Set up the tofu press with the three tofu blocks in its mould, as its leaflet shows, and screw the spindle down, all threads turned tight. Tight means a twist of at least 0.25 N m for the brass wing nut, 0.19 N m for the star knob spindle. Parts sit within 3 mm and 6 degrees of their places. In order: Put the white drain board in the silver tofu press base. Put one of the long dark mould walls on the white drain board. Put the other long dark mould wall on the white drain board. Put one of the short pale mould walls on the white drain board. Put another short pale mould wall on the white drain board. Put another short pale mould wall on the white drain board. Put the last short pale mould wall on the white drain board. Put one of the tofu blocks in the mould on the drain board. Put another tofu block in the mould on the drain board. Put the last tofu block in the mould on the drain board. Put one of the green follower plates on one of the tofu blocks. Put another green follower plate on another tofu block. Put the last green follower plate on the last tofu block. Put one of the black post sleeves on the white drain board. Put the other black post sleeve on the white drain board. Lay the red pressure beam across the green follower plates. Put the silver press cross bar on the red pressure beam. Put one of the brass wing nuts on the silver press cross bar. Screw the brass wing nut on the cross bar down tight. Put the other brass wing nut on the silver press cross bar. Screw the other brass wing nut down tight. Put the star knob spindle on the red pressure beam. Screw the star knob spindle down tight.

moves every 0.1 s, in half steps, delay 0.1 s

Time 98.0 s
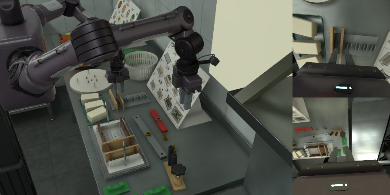C536 R528656458500600500535500406024e467577415 L459734591500600500594500533023e402624618

hold
L497504499
L496512497
L496518497
L499522498
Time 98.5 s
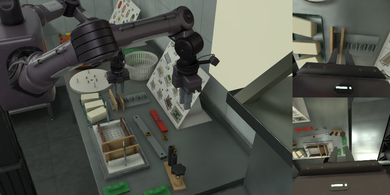C536 R528656458500600500535500406024e467577415 L459736591500600500594500533023e403625618

L500524500
L497524499
L497518499
L497512499
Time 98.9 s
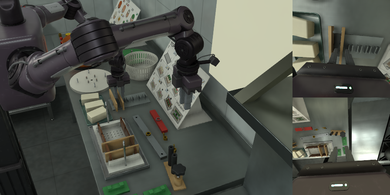C536 R528656458500600500535500406024e467577415 L459741591500600500594500533023e404628617

hold
hold
L500498500500500500476
hold
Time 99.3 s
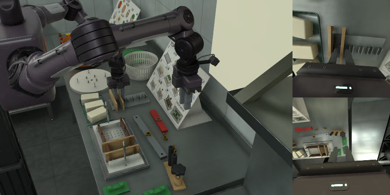C536 R528656458500600500535500406024e467577415 L459742591500600500594500533023e405628617

hold
hold
hold
hold
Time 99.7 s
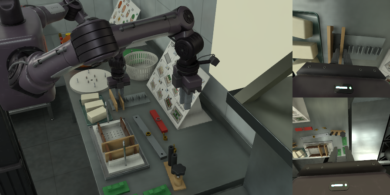C536 R528656458500600500535500406024e467577415 L459742591500600500594500533007e405628617

hold
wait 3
L497482499e504484500
L497464499e497480504
L500448491500506500500e497476504
